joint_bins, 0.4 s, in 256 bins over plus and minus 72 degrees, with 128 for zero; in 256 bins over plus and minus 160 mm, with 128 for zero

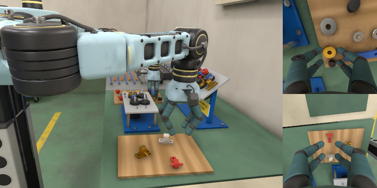R joints 85 64 -83 98 88 -93 -141, 487 -327 135, 0 0 -100, -100 9 0, 26, tips 19 -21 131, 19 21 131, -19 21 131, -19 -21 131. L joints 81 37 -92 84 83 -82 -53, 528 178 45, 0 0 -100, 18 98 0, 35, tips 19 25 131, 19 -26 131, -19 -26 131, -19 26 131. Torso joints 725. Base. Camera 308 -759 392, 16 93 -34, 99 -16 3

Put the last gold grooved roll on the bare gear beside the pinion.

128 128 128 128 128 128 128 58 128 128 128 128 128 128 128 128 128 128 128 128 124 127 127 125 126 132 127 33 128 119 128 128 137 128 128 137 128 128 119 128 128 128 128 128
